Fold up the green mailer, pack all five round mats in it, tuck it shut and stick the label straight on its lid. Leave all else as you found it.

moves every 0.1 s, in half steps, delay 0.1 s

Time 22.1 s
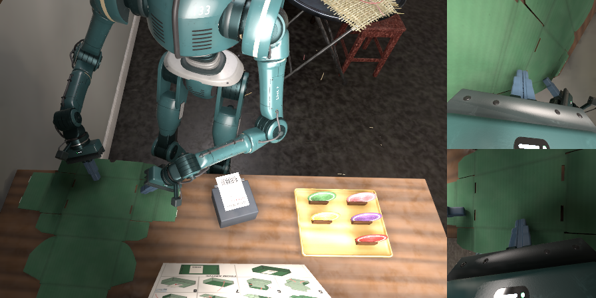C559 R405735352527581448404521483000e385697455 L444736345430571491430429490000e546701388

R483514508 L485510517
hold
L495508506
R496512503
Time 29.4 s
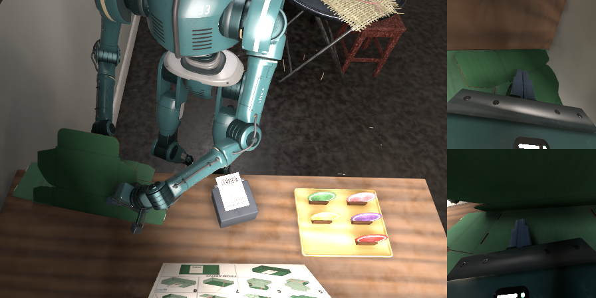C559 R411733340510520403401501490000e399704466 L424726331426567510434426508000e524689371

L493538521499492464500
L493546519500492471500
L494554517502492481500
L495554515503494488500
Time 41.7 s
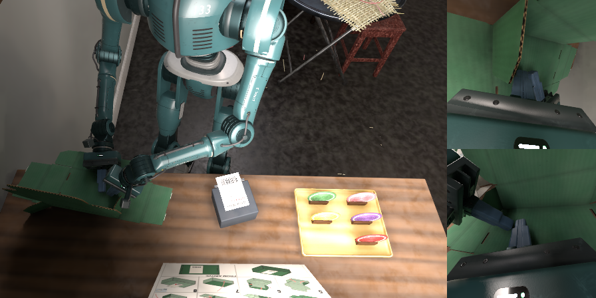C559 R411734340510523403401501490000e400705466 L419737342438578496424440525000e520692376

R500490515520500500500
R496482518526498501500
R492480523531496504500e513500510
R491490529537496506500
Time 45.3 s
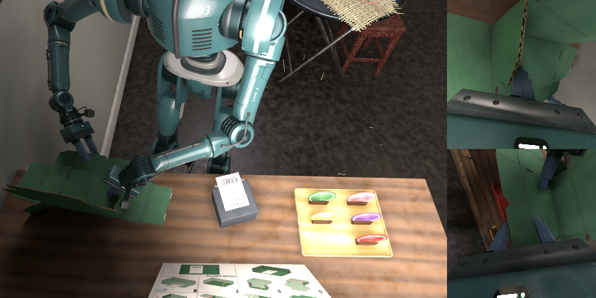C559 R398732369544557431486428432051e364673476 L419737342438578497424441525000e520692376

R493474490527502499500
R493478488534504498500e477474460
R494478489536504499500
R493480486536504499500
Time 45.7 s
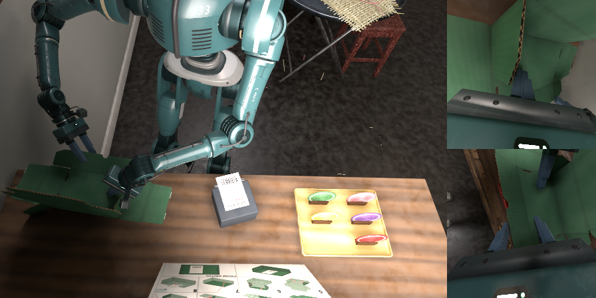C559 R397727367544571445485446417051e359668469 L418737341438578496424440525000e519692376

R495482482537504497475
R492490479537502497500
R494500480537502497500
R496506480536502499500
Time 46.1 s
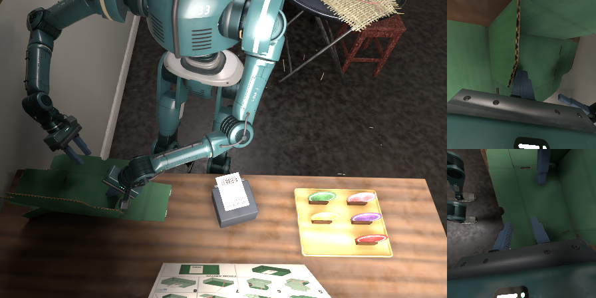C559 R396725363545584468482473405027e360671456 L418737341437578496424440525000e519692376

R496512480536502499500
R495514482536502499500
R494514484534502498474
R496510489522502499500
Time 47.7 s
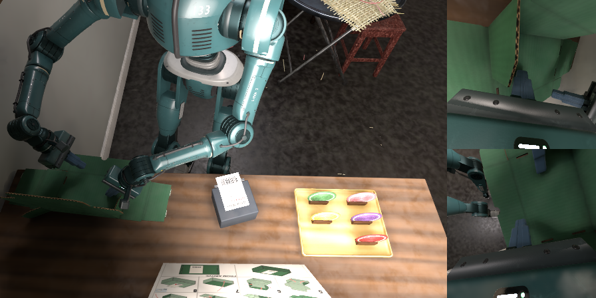C559 R395728359545589490481499402000e365675439 L418737341437578496424440525000e519692376

R502488523471494500540 L503534504
R504490530465494499540 L503536504
R502492529465494499539
R501496531466494497500
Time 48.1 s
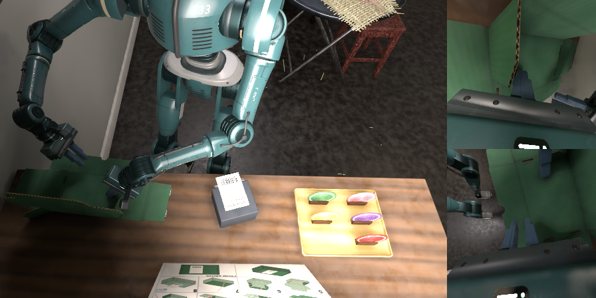C559 R396726364545585474485479403025e360671455 L418737341437577496424440525000e519692376

R501500531466494497500
R501504531468494498500
R500508529468494498500
R501518522466494497500
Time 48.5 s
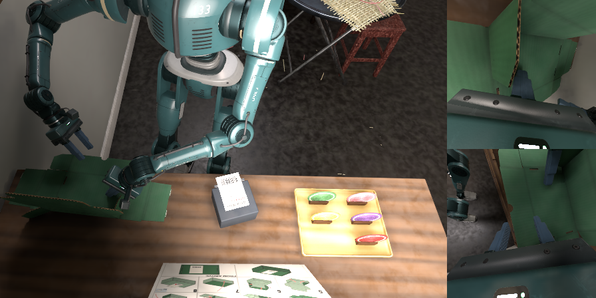C559 R396726372547575453489453413050e358664469 L418737341437577496424440525000e519692376

R501526516465494499500
R499532506465494499500
R500534496468494498500
R498536490476496500500
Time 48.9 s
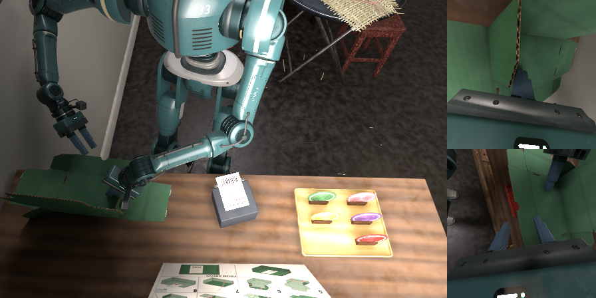C559 R396731375549562439491434425050e362668477 L418737341437577496424440525000e519692376

R498534490487498500500
R498522495494500499500
R499508497498500499500
hold
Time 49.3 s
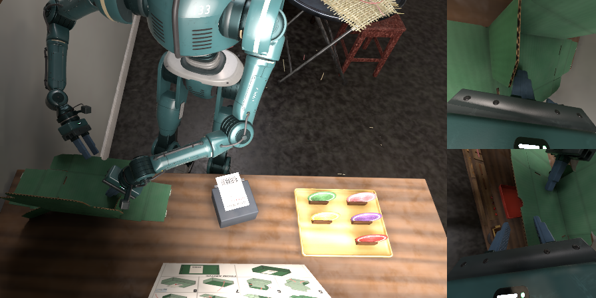C559 R396736373550556434492427432050e366674478 L418737341437577496424440525000e519692376

hold
R493504477
R490504456
R490502451
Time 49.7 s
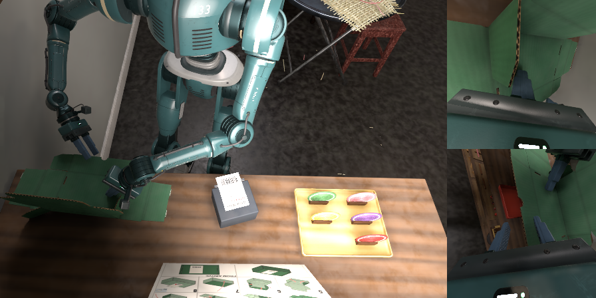C559 R395736369550556434492427432050e366676475 L418737341437577496424440525000e519692376

R494498462
R496480476
R497466488504500502500e477472492
R496466489514502502500e469460481
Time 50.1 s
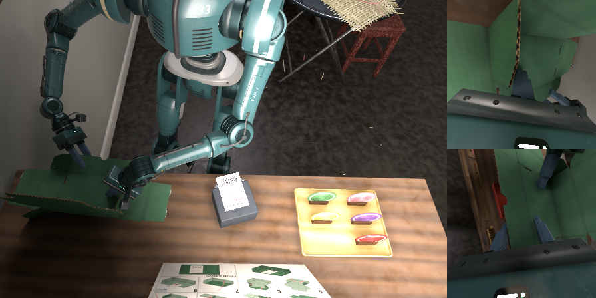C559 R395732364550557435492428431051e365676471 L418737341437577496424440525000e519692376

R494476489528502502500
R493480490535502501500
R492482489537504502500
R493484488537504502500
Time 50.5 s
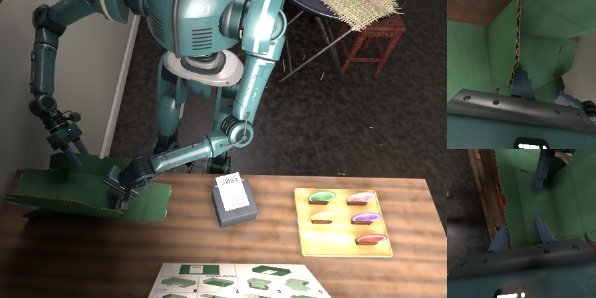C559 R395728362549569447492443418051e360670463 L418737341437577496424440525000e519692376

R494486484537502502475
R493490481537502502500
R494498480537502502500
R497506479537502502500
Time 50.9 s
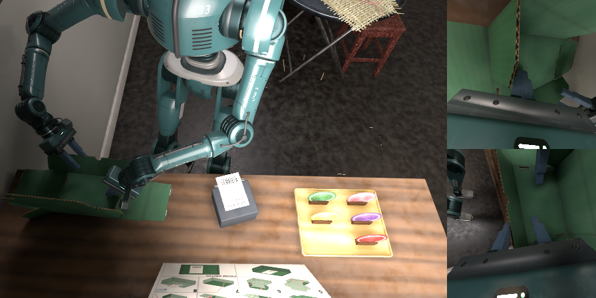C559 R394725360547583469491470405029e360671451 L418737341437577496424440525000e519692376

R497514479537502502500
R496518480537502502500
R495516482534502503474
R497512488522502501500
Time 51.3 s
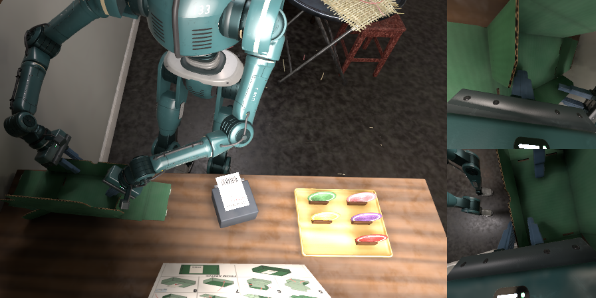C559 R394727357546588489490493401026e364673436 L418737341437577496424440525000e519692376

R499510493
hold
hold
L503530504
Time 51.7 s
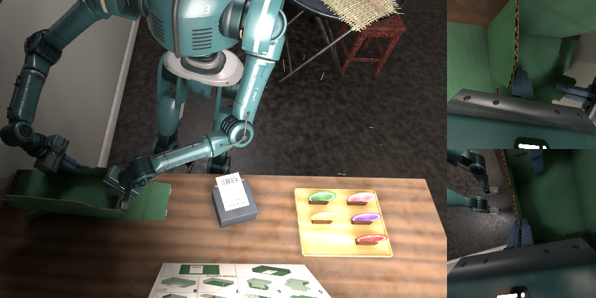C559 R393728356546589494490499400003e365673434 L418737341437577496424440525000e519692376

L503524504
R499510497 L505504504
R501514498 L508482506504498495500
R501516498 L533458511509496495500
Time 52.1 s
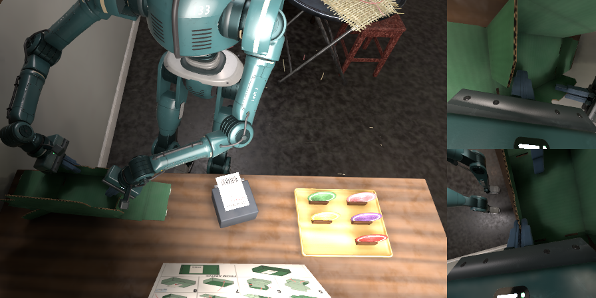C559 R393728355546589494490498400003e365673434 L419736342439579497423441524000e520692376

L556438513512492497500
L568438525517492497500
L568446538519492498500
L562462556519492498500e562512509
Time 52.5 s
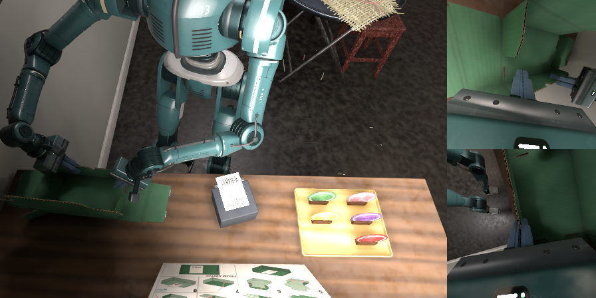C559 R393728355546589494490498401003e365673434 L430724346440580501421440515000e532694376

L557480571517492497500
L548512571512496499500
L537542557504498500500
L522572528
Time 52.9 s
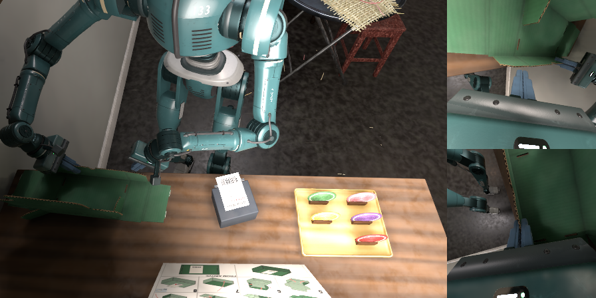C559 R393728355546589494490498400003e365673434 L443724361441580506420440506000e544698382

L508584497
L504564469
L505528447
L498506437
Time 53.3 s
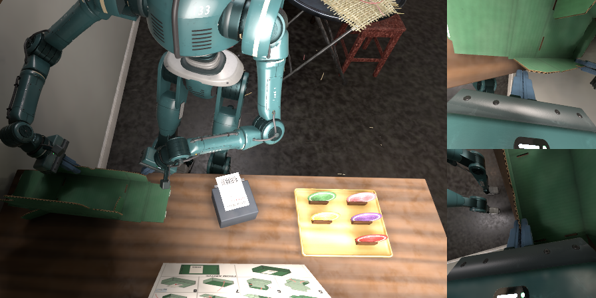C559 R393728355546589494490498401003e365673434 L444736358441580506420440506000e545699384

L487502439
R501516503 L472500443
L458500452
L445500466
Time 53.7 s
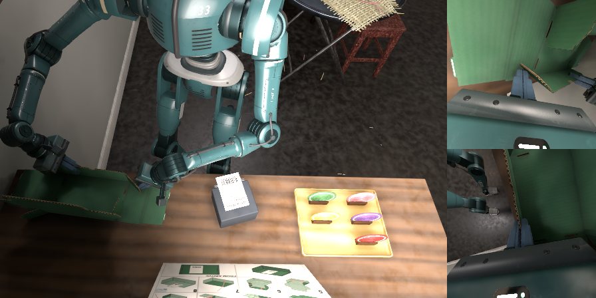C559 R393728355546589493489498401003e365673434 L439736345441580506420440506000e537696378

L440500483
L441500499
L446500512
L453502525
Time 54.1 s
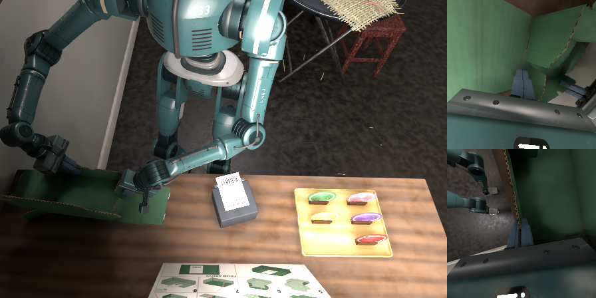C559 R393728355546589493489498401003e365673434 L428736343441580506420440506000e525694376

L461502532
L471504535
L480502528
L491490500
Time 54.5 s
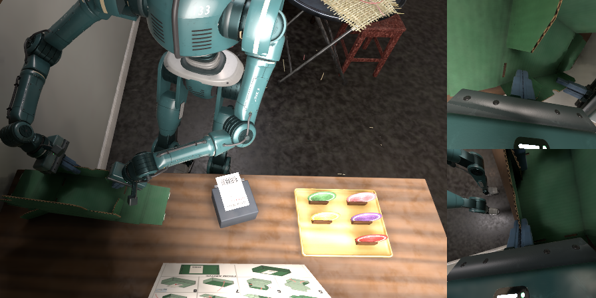C559 R393728355546589493489498401003e365673434 L420736350441580505420440506000e521694379

L501478474498500499500
L514466465489496495500
L526462472478492490500e526492481
L532460484470490488500
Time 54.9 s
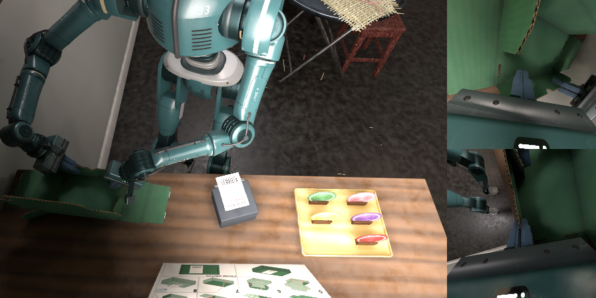C559 R393728355546589493490498401003e365673434 L423730345444582497418444509000e523692375

L534460489468490487500
L534458494468490487500
L534458494468490487500
L536462493467490487500
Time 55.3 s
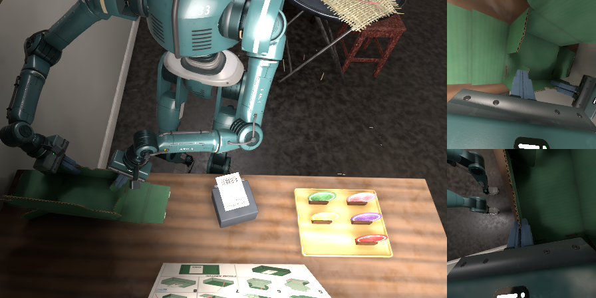C559 R393728355546589493490498401003e365673434 L430721344451584476413453514000e528692374

L539466492467490487500
L545472492468490487500
L550482492468490487500
L552494493468488487500e529500498
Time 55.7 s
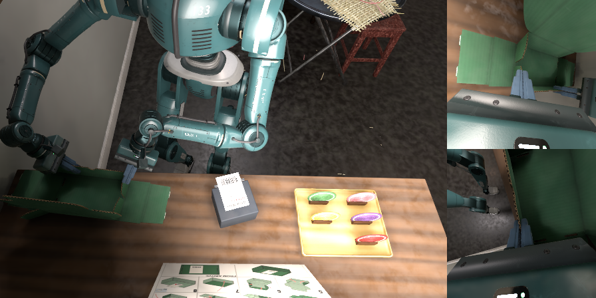C559 R393728355546589493490498401003e365673434 L439714342461579452408465518000e533693374

L554500494467488487500
L555504495467490487500
L555506495469490486500
L555506495468488487500
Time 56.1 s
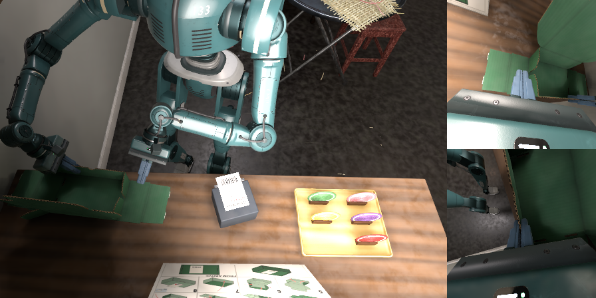C559 R393728355546589493490498401003e365673434 L451714341473567431404479517000e540693375

L555504495468488487500
L555504495468490487500e529500505
L554504494467490487500e528498502
L554506494467490487500e526500506
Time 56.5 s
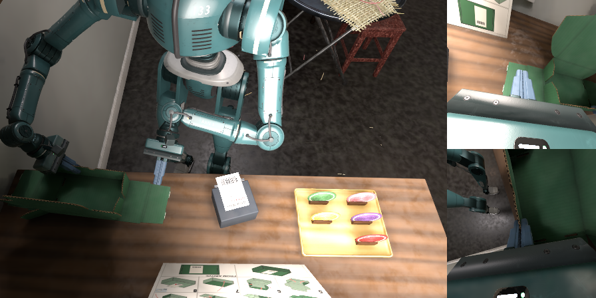C559 R393728355546589493490498401003e365673434 L465714340486548413401493512000e547694376

L551506495470490488500e523502507
L532504497482492492500e514500504
Le504500502
L498500499500500500500
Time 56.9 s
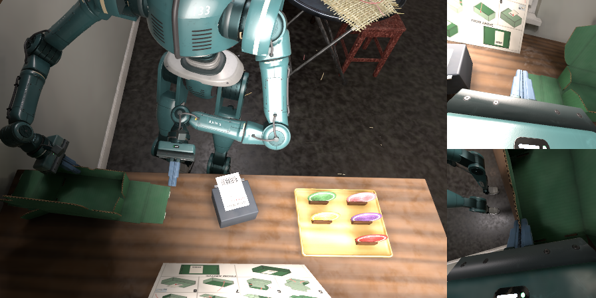C559 R393728355546589493490498401003e365673434 L472715340493535407400500508000e550694377

L498502499
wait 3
L498500499
hold
hold
L500500500
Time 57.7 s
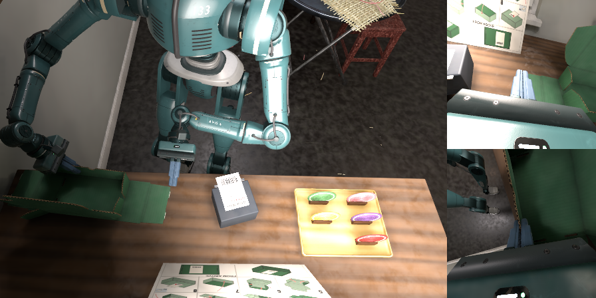C559 R393728355546589493490498401003e365673434 L472715340492535407400500508000e550694377

hold
hold
R500508504502498496500 L498532490
R498502504502498492500 L500562482
R498496504501500489500 L499574479
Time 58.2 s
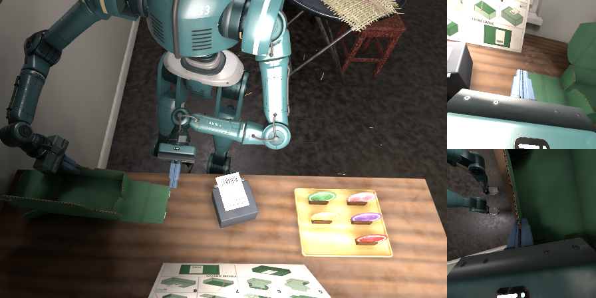C559 R393727355548587494490498400003e365673434 L472723337493535407400500508000e550695378

R499490502501500487500 L495572482e489508508
R499486502501500487500 L482562487e473508505
R497486501501500489500 L462548491
R499492502 L443526500
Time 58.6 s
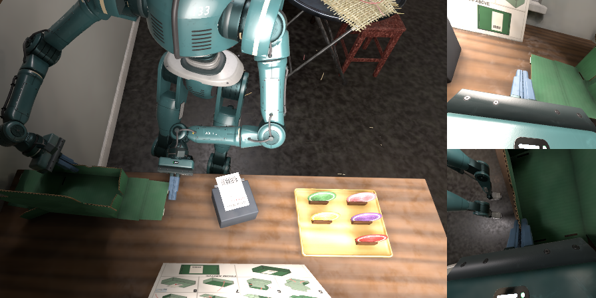C559 R391725355553585493489499401003e365673435 L469735335494535407400501507000e545697380

R509498500 L428504508
R521508499499496497500 L442478511501506503500
R527524499501496503500 L460464510501510503500
R531536499501496507500 L466456511e487492485
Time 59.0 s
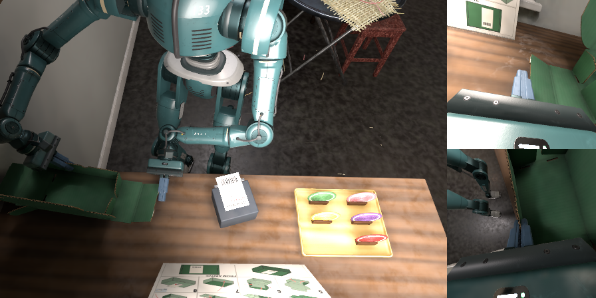C559 R389725356549587492488498401002e364672435 L460730335492534406400501509000e538697380

R534540498502496510500 L466454511504504500510e480492486
R527532499503496508500 L467454509512502499500e475492488
R510514502504496506500 L472452503521500499515e477490487
L469454501528500497500e469488486
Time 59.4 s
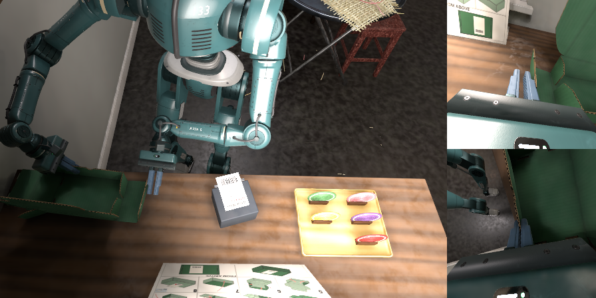C559 R393728355547588493489498401003e365673434 L454720336491544411401500511020e534695377

L462458500530500496511e458486485
L456462499530500496500
L453470498530500496512
L452476495530500496500
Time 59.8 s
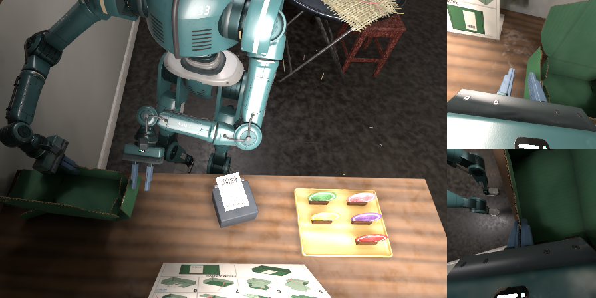C559 R393728355547588493489498401003e365673434 L444713336492564423401501511040e524692375

L452484495530500496514
L457488493526498497500
L462494491521500499511
L467506491513500500500
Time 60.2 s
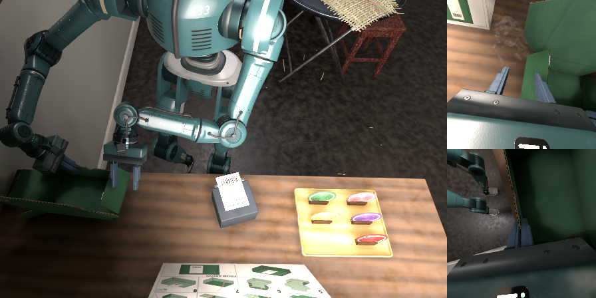C559 R393728355547588493489498401003e365673434 L436711335494576435401501511060e512688374

L467520491
L468532492
L473540492
L482546492
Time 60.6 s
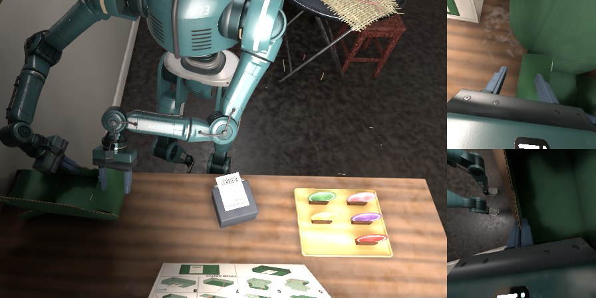C559 R393728355547588493489498401003e365673434 L429717334494577437401500511060e506687376

L491548491500500500496e496500505
L495546491
L500542491500500500490
L505542494
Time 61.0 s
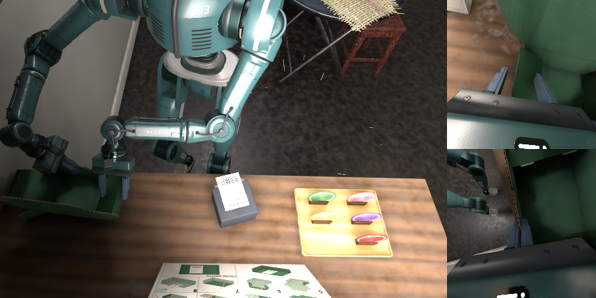C559 R393728355547588493490498401003e365673434 L427724333492577437401499511048e505687377

L512544493502500496483
L510530493
L511524494499498497471
L515516496
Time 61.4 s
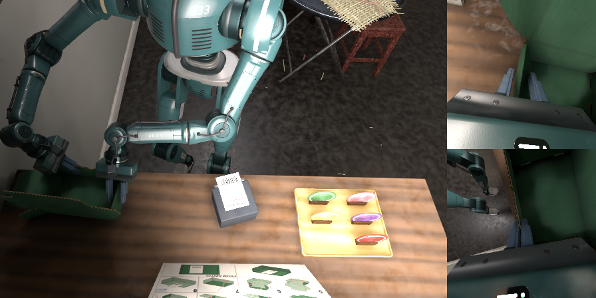C559 R393728355547588493490498401003e365673434 L428730332492577437401499511023e507689379

L515506496
R498512504 L514500493
L513498495
L511498494
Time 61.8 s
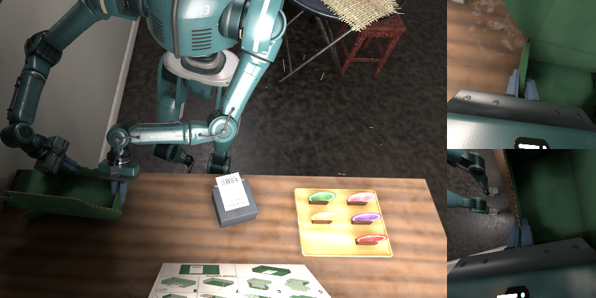C559 R394728355547588494490498400003e366673434 L430731332493577437401500511011e508689379

hold
hold
hold
hold
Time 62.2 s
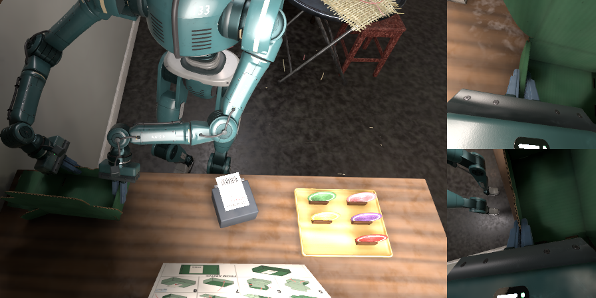C559 R394728355547588494490498400003e366673434 L430731332493577437401500511010e508689379

hold
L507506494
L507512494
L507518494
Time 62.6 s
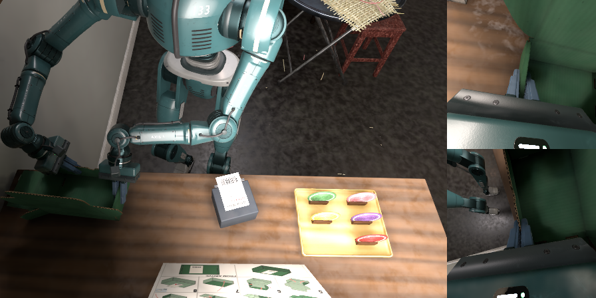C559 R394728355547588493490498400003e366673433 L430731332493577437401500511010e508689379

L507524494501500498500
L509518495
L512508497
hold
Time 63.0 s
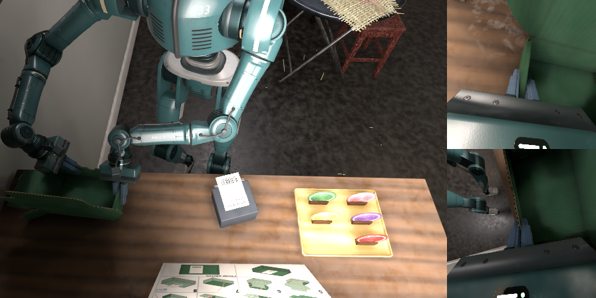C559 R394728355547588493490498400003e366673434 L430733332493577436401500511010e508690379

hold
L511516496
L511526494
L511534494
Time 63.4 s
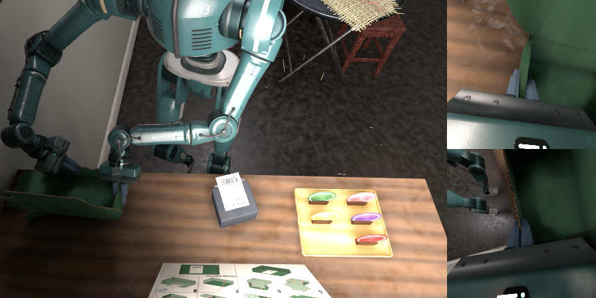C559 R394728355547588493491498400003e366673433 L430733332493577436401500510011e508690379

L511538496
L511538494
hold
hold
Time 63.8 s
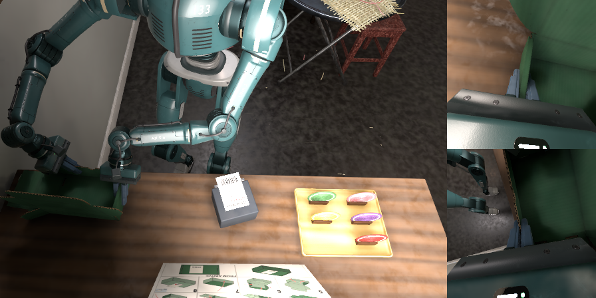C559 R394728355547588493490497400003e366673433 L430734332494578438400500510010e507690380

hold
hold
hold
hold
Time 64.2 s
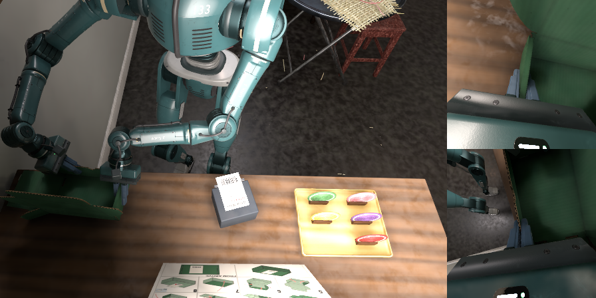C559 R394728355547588493490497401003e366673434 L430735332494578438400500510010e507690380

L514512493
L517498492
L515494492e520502490
L513494491
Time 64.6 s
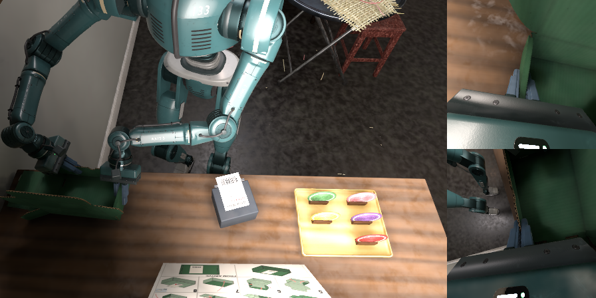C559 R395728355547588493491497400003e366674434 L431734332495579438400501510010e508690379

hold
L510500493
L510508493
L510516493
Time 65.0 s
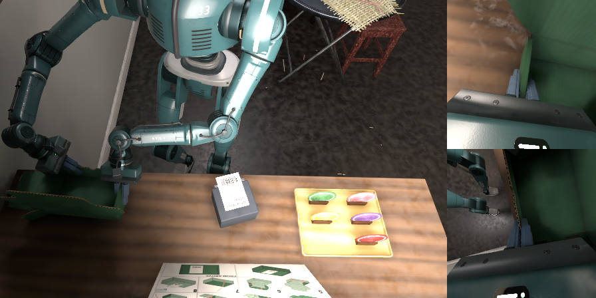C559 R395728355547588493491497400003e366674433 L431734332494578437400500510010e508690379

L510526493
L510534493
L511536494
hold
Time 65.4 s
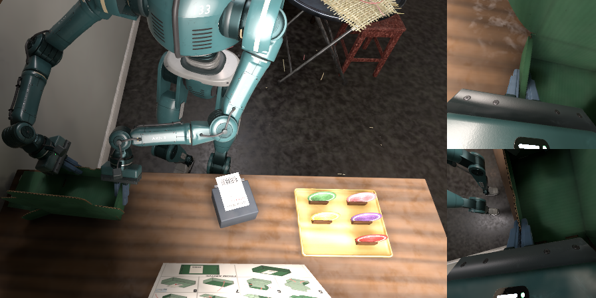C559 R395728355547588493491497400003e366674433 L431734332494578437400500510010e508690379

hold
hold
L511530492
hold
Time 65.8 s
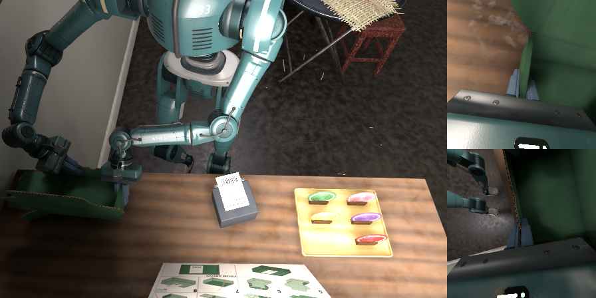C559 R395728355547588493491497400003e366674433 L431735332494578438400500510010e508690379

hold
L513512491
L515496492
L515494492
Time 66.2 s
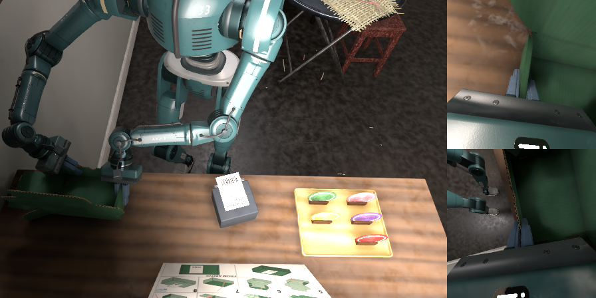C559 R395728355547588493491497400003e366674434 L431734332494579439400501510011e508690379

hold
L513498491
hold
L512506493
